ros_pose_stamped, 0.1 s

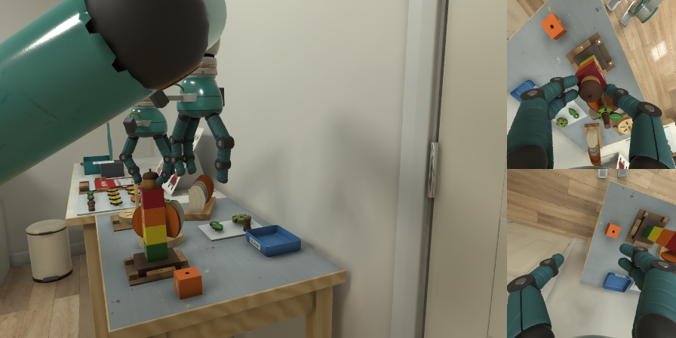R 472 -237 255, 0 0 -100, 0 100 0, 82, tips 0 -50 145, 12 49 147, -12 49 147. L 493 -11 209, 0 0 -100, -59 81 0, 39, tips 0 28 145, 12 -27 146, -12 -28 146. Base. Camera 130 -718 361, 68 71 -18, 72 -69 -2
right_pose: {position: {x: 0.4723, y: -0.2370, z: 0.2552}, orientation: {x: 0.000, y: 1.000, z: 0.000, w: 0.001}}
right_gripper: {position: 0.0817}
right_thumb: {thumb_x: 0.0000, thumb_y: -0.0502, thumb_z: 0.1451}
right_index: {index_x: 0.0115, index_y: 0.0486, index_z: 0.1467}
right_middle: {middle_x: -0.0115, middle_y: 0.0486, middle_z: 0.1467}
left_pose: {position: {x: 0.4934, y: -0.0109, z: 0.2094}, orientation: {x: -0.308, y: 0.951, z: 0.000, w: 0.002}}
left_gripper: {position: 0.0387}
left_thumb: {thumb_x: 0.0000, thumb_y: 0.0283, thumb_z: 0.1454}
left_index: {index_x: 0.0115, index_y: -0.0275, index_z: 0.1464}
left_middle: {middle_x: -0.0115, middle_y: -0.0275, middle_z: 0.1464}
base: {forward: 0.0000, left: 0.0000, turn_left: 0.000}

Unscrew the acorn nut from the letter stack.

right_pose: {position: {x: 0.4725, y: -0.2368, z: 0.2552}, orientation: {x: 0.000, y: 1.000, z: 0.000, w: 0.001}}
right_gripper: {position: 0.0820}
right_thumb: {thumb_x: 0.0000, thumb_y: -0.0505, thumb_z: 0.1451}
right_index: {index_x: 0.0115, index_y: 0.0490, index_z: 0.1467}
right_middle: {middle_x: -0.0115, middle_y: 0.0490, middle_z: 0.1467}
left_pose: {position: {x: 0.4935, y: -0.0109, z: 0.2096}, orientation: {x: -0.312, y: 0.950, z: 0.000, w: 0.002}}
left_gripper: {position: 0.0108}
left_thumb: {thumb_x: 0.0000, thumb_y: 0.0171, thumb_z: 0.1454}
left_index: {index_x: 0.0115, index_y: -0.0162, index_z: 0.1464}
left_middle: {middle_x: -0.0115, middle_y: -0.0162, middle_z: 0.1464}
base: {forward: -0.0003, left: 0.0000, turn_left: 0.000}
